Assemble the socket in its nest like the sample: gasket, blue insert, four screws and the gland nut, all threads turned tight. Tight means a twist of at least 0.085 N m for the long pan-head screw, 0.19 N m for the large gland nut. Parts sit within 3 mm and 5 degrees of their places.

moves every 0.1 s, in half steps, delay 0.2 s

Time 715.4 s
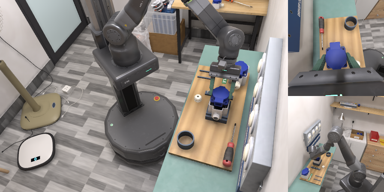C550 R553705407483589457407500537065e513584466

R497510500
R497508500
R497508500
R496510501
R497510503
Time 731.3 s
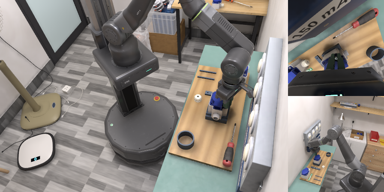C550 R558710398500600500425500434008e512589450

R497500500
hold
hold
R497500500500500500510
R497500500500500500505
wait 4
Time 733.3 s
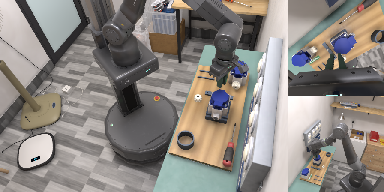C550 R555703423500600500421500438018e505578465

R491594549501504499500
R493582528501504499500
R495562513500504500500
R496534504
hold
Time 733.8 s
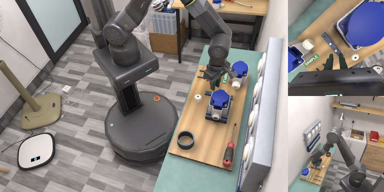C550 R553725434500600500419500441018e517587465

hold
hold
hold
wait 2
R499504501
R499510499
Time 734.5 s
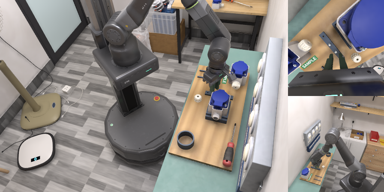C550 R553726434500600500419500442018e518588465

R499514499
R499512499
R497508500
R497506500
hold
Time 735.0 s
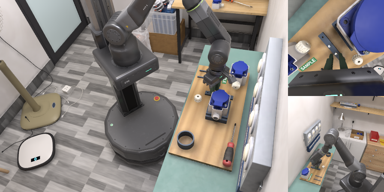C550 R553730434500600500419500442018e520590464

hold
R497498500499500499482
hold
hold
R499498501
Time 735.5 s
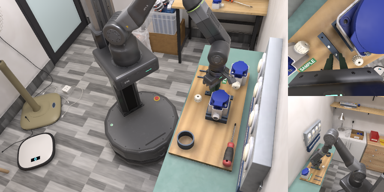C550 R553730434500600500419500442018e520590464

hold
hold
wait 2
R497476500
R497452500501498499500
R494432497501490499500
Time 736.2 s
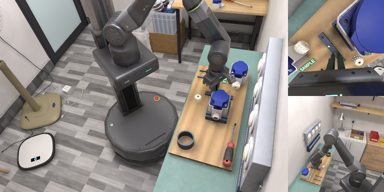C550 R553729434500600499419500442008e519589465

R493424493500480500500
R495426488500472500500
R493432487500466500500
R491436481500464500500
R488438478499464501500
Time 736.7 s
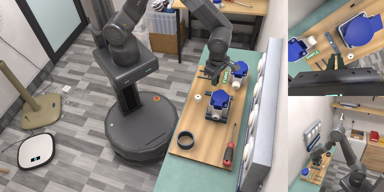C550 R552710431501600500432501426008e507579468

R487442474499464501500
R486446467500464500500
R483450461500464500500
R482456457500464500500
R479466451500464500500
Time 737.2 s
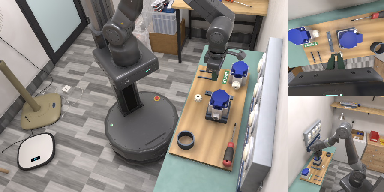C550 R549695423501600500461500408008e497573468

R478478447500464500500
R476500445500464500500
R479520448499464501500
R483542458499464501500
R487554468500468500500
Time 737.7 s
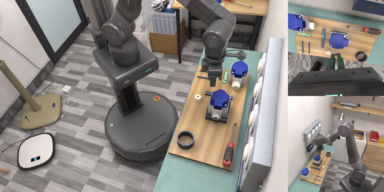C550 R544692409500600500494500400008e495574461

R491558481500480500500
R493550493499492499500
R497528500
hold
R499500501500500500500
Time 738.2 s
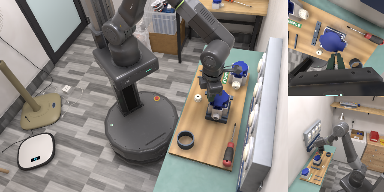C550 R542705404500600500510500401008e501580454

hold
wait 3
R499500501
R499504501
R499508501
R500510503
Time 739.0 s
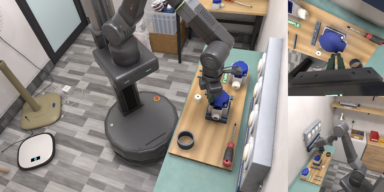C550 R542706404500600500510500401008e502580454

R500510503
R499510501
R497510500
R497508500
R499508499
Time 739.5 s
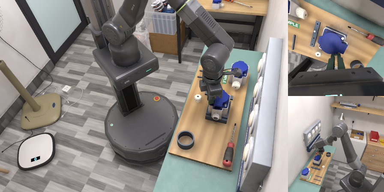C550 R542709405500600500510500401008e503582453

R497508500
R499506501
hold
hold
R499500501500500500510
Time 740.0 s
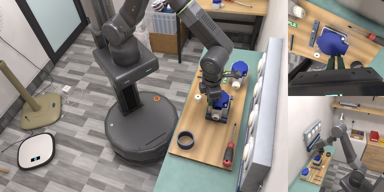C550 R542711404500600500510500401008e504583452

R499500501500500500505
hold
hold
hold
hold
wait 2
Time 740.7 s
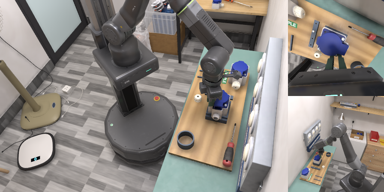C550 R543711404500600500510500401013e504583452

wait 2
R499466501
R501434504
R509412516500494500500
R521412532500488500503
R542438554500486500500
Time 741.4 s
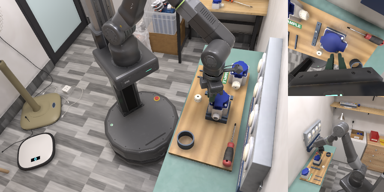C550 R543699406500600500512500401013e499578457

R557478570500484500504
R560522573500482500500
R551554567500480500500
R540578555500482500500
R532592544501482499500
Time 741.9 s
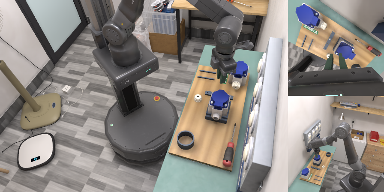C550 R557697422500600500527500404017e503577466

R523598531501482499500
R513598520501484499500
R505582512
R501560504499496499500
R500530503
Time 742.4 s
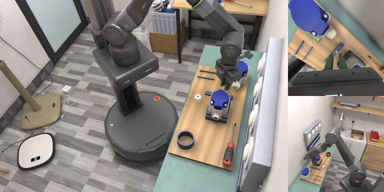C550 R563722430500600501540501408017e520590464

R497508503
hold
hold
hold
hold
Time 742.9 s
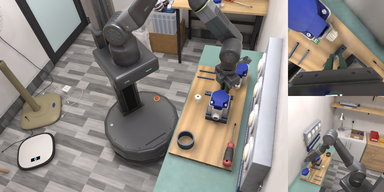C550 R564726430500600500541500409017e522592464

hold
R497504500
R499510499
R499512499
R499510499
R497508500
R497506500
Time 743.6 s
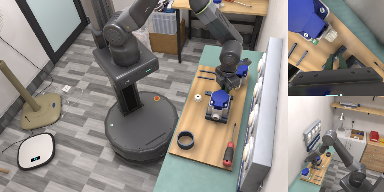C550 R564729430500600500541500409017e524594463

hold
hold
R499498501500502500483
hold
hold
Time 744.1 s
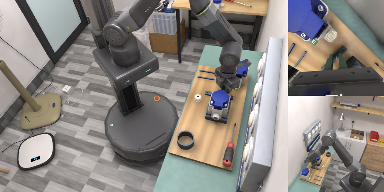C550 R564730430500600500540500409017e524594463

R497498500
hold
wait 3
R497476500
R497452494
R497430479
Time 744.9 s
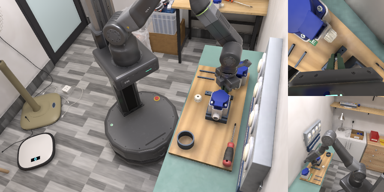C550 R564730430500600500540500408008e523593463

R497418462
R498412448
R496420443
R498448448
R497478459
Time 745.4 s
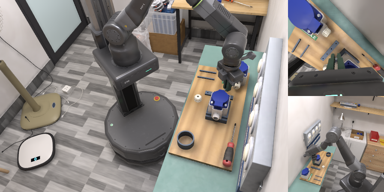C550 R564710421500600500540500408008e513585462

R498494477
hold
hold
hold
hold
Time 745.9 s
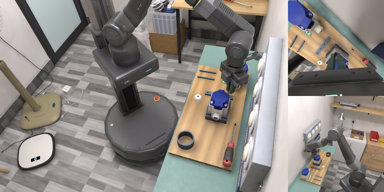C550 R564705413500600500540500408008e512585459

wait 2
R497502500
R497506500
R497510500
R499510501
R499510501
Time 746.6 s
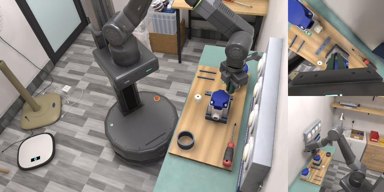C550 R564707413500600500540500408008e512585459

R497510500
R497508500
R497508500
R497508500
R497508500
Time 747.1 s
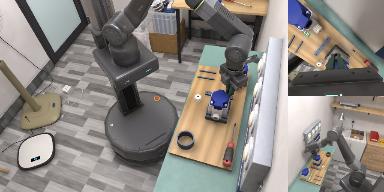C550 R564709413500600500540500408008e514587458

hold
R499500501
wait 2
R497500500501498499510
R497500500501498499505
R497500500500500500500
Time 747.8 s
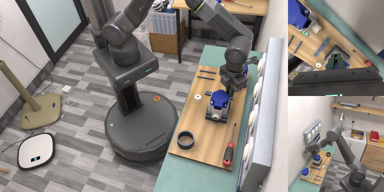C550 R564711413500600500540500409008e514587458

hold
hold
hold
hold
hold
R496470496
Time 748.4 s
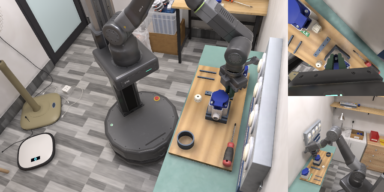C550 R564711413500600500541500409013e514588458

R493444484500500500505
R485444454499494499500
R477462426497488497512
R475480414495478494500
R476494418493470493506
R477502423492468491500
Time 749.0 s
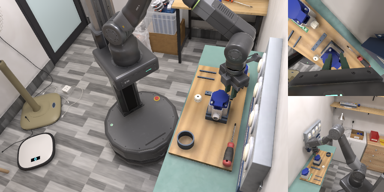C550 R561700401502600499546498411025e508585453

R480508423490466490507
R480512423489466491500
R479516424490466493506
R481518424492466491500
R483522426490466490500
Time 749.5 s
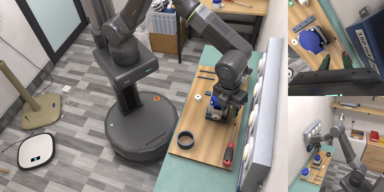C550 R555702380511599493571488431044e505589442

R484526430489466491500
R484532433490468493500
R487544433493472493500
R488556434495478494503
R492556453496488496500
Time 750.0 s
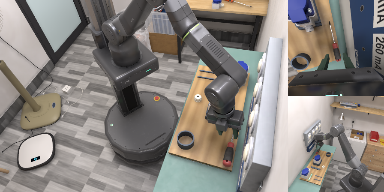C550 R551710360521597491587477457044e504598429

R497546476
R500524492
R500508500
hold
R499498501
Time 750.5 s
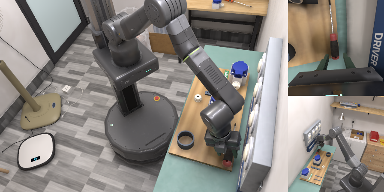C550 R550722351524597490590474464047e505606422

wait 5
R500498503
hold
hold
hold
R501510501500500500497
R503522500500498500496
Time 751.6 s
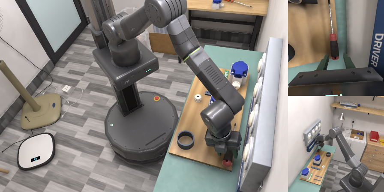C550 R551722351524597490590474464047e505606422

R504530499
R504528499500500500500
R503526500
R501524501
R500516500
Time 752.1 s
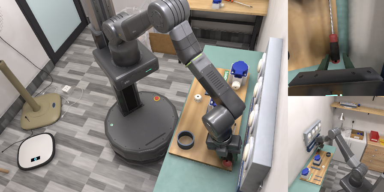C550 R552729351524597491590474464043e508611420

R500508500
R499502501500500500497
R499500501500500500497
hold
R499498501500500500460
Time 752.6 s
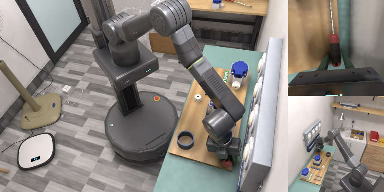C550 R552732351524597491590474464043e508612419

R499498501500500500460
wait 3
R496472501497500503500
R487444498491498505500
R465426492484496512500
R440422485478494518500
